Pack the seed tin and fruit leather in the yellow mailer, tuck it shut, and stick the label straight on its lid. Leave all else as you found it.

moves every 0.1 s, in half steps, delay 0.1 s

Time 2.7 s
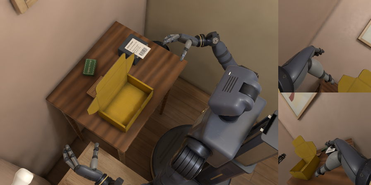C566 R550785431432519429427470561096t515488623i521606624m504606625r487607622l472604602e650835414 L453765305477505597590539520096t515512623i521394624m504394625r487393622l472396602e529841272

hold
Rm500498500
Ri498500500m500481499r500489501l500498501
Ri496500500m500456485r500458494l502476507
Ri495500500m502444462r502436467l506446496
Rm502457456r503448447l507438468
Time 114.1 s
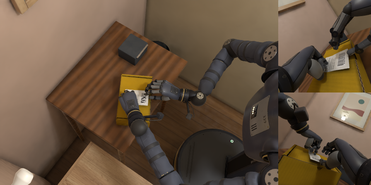C566 R520790372419557509445419520024t515527624i521566626m504566625r487567622l473569609e620776430 L497797372484586548527551418000t521456580i517452625m506456575r490460567l477462559e549766261

R496482509504484495500t500504500m500495500r500495500 L499484497
R498476512505478493500i500495500m500495500r500495500l500495500 L498476482500494500500i500502499
R500472511505476493500t500504500r500497500e501450549 L498476461500488500500e517514466
R497474507505476493500t500503499i500499499e498448544 L500484444500484500500i500499500e535532464
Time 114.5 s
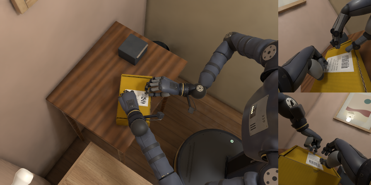C566 R520786374420560500440421511015t516531624i521560625m504561625r487562622l472563609e620770436 L496794369483587547529550418000t521456580i517453624m506456575r490460567l477462559e549766259

R492480505505476493500t501513496i499493498m500496499e497454535 L497494439500484500500i500500501e547542471
R481490506505476493500t500502500i500499500m500499500e494462528 L494508442500484500500i500501500e549542478
R473498505505478493500t500508498i500496499m500497499e489468519 L493520450500486500500i500501500e547538483
R468504501505478493500t499494502i500504501m500502500e482474513 L495530468499492502500i500499500e539532498
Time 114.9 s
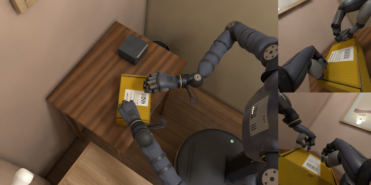C566 R517783375424564489435424497004t516538623i521557625m504559625r487561622l472563609e620761444 L495793357478587545539550423000t521456580i517453624m506456575r490460567l477462559e558773252

R467504498505476493500e481476510 L499534487i500499500e531526509
R466504500505476493500m500502501e479476509 L499522497500498500500
R466504500505476493500e476478506 L500514500i500498501
R466506500505476493500e474478505 Li500499500
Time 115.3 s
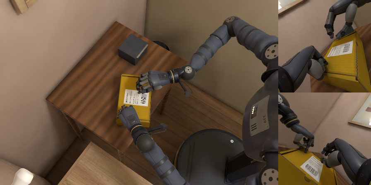C566 R510784374431569479434427483011t515534624i521560625m504560625r487561622l472563609e615755446 L495797354476586545541551424000t521456580i518453624m506456575r490460567l477462559e564779252

R464506499505476493500 Li499498501
R464504499505478493500
R464504499505478493500 Li499497501
R464504499505476493500 Li499498501
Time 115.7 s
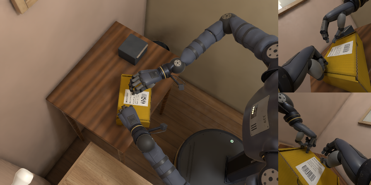C566 R503785374439573470434432468012t515534624i521560625m504560625r487561622l472563609e609751447 L495797354476586545541551424000t521456580i517453624m506456575r490460567l477462559e564779253

R464506499505476493500
R463506501505478493500
R466508500505478493500
R472520500504482495500 Li500501500
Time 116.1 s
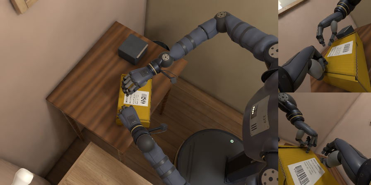C566 R496786373448577462438436455012t515533624i521560625m504560625r487561622l472563609e601746445 L495797354476586545541551424000t521456580i517452625m506456575r490460567l477462559e564779252

R481536499503486497500
R491544501 Li499500500
R499542502501498498500 Li500499500
R518526498
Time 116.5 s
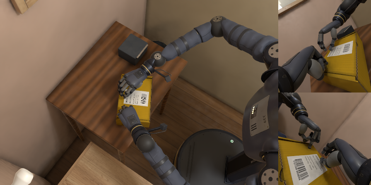C566 R493793373453579460441438448012t515533624i521560625m504560625r487561622l472563609e597749441 L495797354476586545541551424000t521456580i517453624m506456575r490460567l477462559e564779252

R535512498
R546508498t500496502 Li499497501
R548506499t500494502 Li499498501
R548506497t500492502 Li499497501
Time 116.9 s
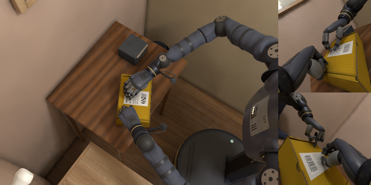C566 R501795373453579460441438448007t515538623i521560625m504560625r487561622l472563609e601751443 L495797354476586545541551424000t521456580i517453624m506456575r490460567l477462559e564779253

R546508496t501491502 Li500499500
R548508497
R546508496t501490503
R537508486t501489503
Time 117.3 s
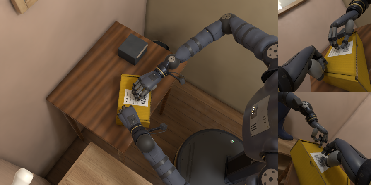C566 R511795372453579460441438448007t515538623i521560625m504560625r487561622l472563609e609751446 L495797354476586545541551424000t521456580i517451625m506456575r490460567l477462559e564779252

R529508474t501489503 Li500501500
R517510478t502488503
Rt502488503 Li500502499
Rt503487502 Li500501500
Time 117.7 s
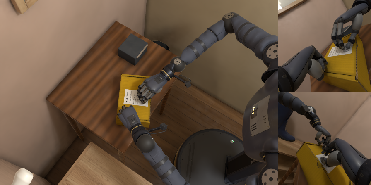C566 R516795368453579460441438448009t513536624i521560625m504560625r487561622l472563609e612751448 L495797354476586545541551424000t521456580i517452625m506456575r490460567l477462559e564779252

hold
R497510497t504486502 Li499499501
R476510491t504486503 Li500501500
R452510486t504486503
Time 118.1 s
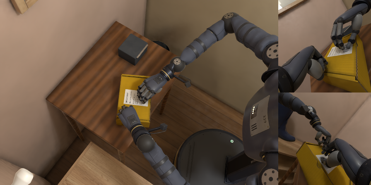C566 R515795368453579460441438448010t514535624i521560625m504560625r487561622l472563609e612750448 L495797354476586545541551424000t521456580i517452625m506456575r490460567l477462559e564779252

R431512489
R422512498
R419512506t495488502
R423512512t493488502
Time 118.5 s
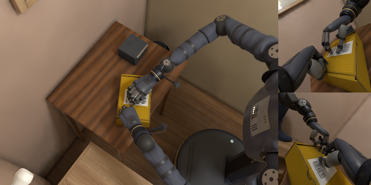C566 R502794366454579459441438448012t523533624i521560625m504560625r487561622l472563609e601750443 L495797354476586545541551424000t521456580i517451625m506456575r490460567l477462559e564779253

R441512531t491488502 Li500502499
R464514551t489488502e501516492
R493514559t488488502 Li500503499
R522514555t489487502
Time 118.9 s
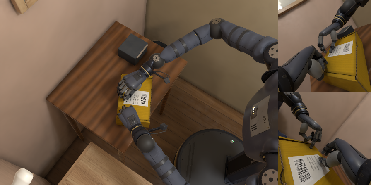C566 R493794373454579459441438448010t519535624i521560625m504560625r487561622l472563609e595751440 L495797354476586545541551424000t521456580i517451625m506456575r490460567l477462559e564779253

R547514535t491486502
R566514512
R575514500t497484503
R574514496t501484503
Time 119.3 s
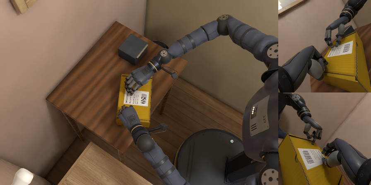C566 R503794378453578460441438448009t508536623i521560625m504560625r487561622l472563609e605751445 L495797354476586545541551424000t521456580i517452625m506456575r490460567l477462559e564779253

R566514495t503483503
R555510495t506483503
R539494498499502497500t507483503
R530480494498504499500t508484503
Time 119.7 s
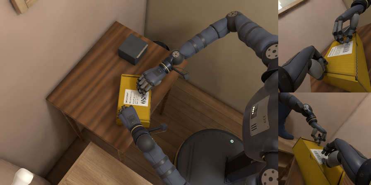C566 R516794377453578460441438448012t509533624i521560625m504560625r487561622l472563609e616750449 L495797354476586545541551424000t521456580i517452625m506456575r490460567l477462559e564779253

R531484486497512503500t506488502
R539494476494520504500t503501500 Li500502499
R547506471494524504500t502509499
R545510472493526506500t500512498
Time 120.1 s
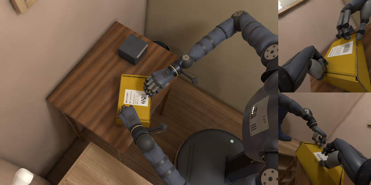C566 R524791374447576463437435457024t516521627i521560625m504560625r487561622l472563609e623750451 L495797354476586545541551424000t521456580i517452625m506456575r490460567l477462559e564779253

R540514472493526508500t499510498 Li500502499
R536518473495526507500e556562459 Li500501500
R525526473495526507500e545560453
R514536473493524506500
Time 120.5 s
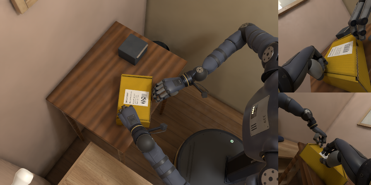C566 R532794368437572471434431472013t515533625i521560625m504560625r487561622l472563609e636763444 L495797354476586545541551424000t521456580i517452625m506456575r490460567l477462559e564779253

R505546474493524506500 Li500503499
R499548474496522505500
R498544476496518505500
R497534480497514503500
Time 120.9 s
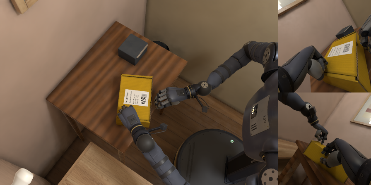C566 R533803363430568480433427486012t515533625i521560625m504560625r487561622l472563609e644778429 L495797354476586545541551424000t521456580i517452625m506456575r490460567l477462559e564779253

R498520489497510501500
hold
hold
hold
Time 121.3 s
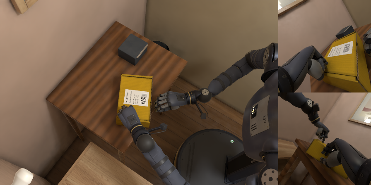C566 R533807361428567483434426491012t515533625i521560625m504560625r487561622l472563609e648784420 L495797354476586545541551424000t521456580i517452624m506456575r490460567l477462559e564779253

R491502501 L501492498e504506506
R482502502 L505468493e511510511
R480500501 L511442487i500501500e517514513
R483498500 L519432477i500499500e523518513
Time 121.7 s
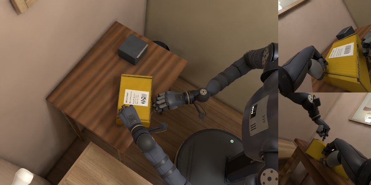C566 R530807362428567483433426491012t515533625i521560625m504560625r487561622l472563609e646784420 L495792353476587544541550424000t521456580i518454624m506456575r490460567l477462559e566780254

R480498501 L528434466i500498501e528520511
R473500503 L533440457i500498501e533520508
R464500504 L535444453i500498501e533520508
R462502505 L533448452e525514501
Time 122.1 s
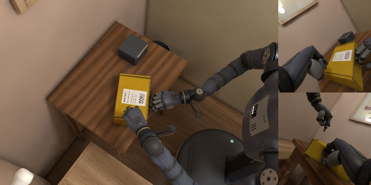C566 R526807362428567483434426491012t515533625i521560625m504560625r488560622l472563609e642784419 L502778345476586544541550424000t521456580i518453624m506456575r490460566l477462559e572784256

R459500506 L528456459e516510502
R460500504 L522466470e514508509
R462500505r500502500 L512482485e509506510
R466502504
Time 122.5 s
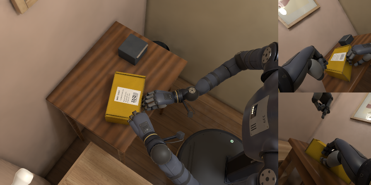C566 R517807363428567483434426491012t515533625i521560625m504560625r488560621l472563609e635785419 L507770337476586544541550424000t521456580i518453624m506456575r490460566l477462559e576787257

R480500503
R496498500
R520492503
R540484508t500496500i500505500m500504500r499506501l500504500e529486526
